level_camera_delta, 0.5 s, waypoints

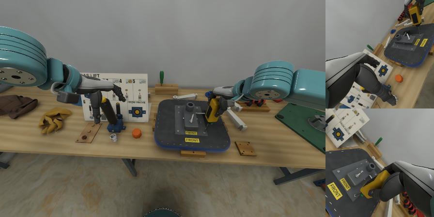R 223 322 331, 3 100 3, -18 -2 98, 35, tips 22 20 125, 23 71 126, 6 69 125. L -179 259 272, 0 100 0, -42 0 -91, 96, tips 15 12 123, 21 -106 124, 4 -106 125. Base. Camera 1337, 0 69 72, 100 0 0

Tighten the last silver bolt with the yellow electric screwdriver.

R501507500499500500485t501542483i499478493m499480491 L500500501 B500500500
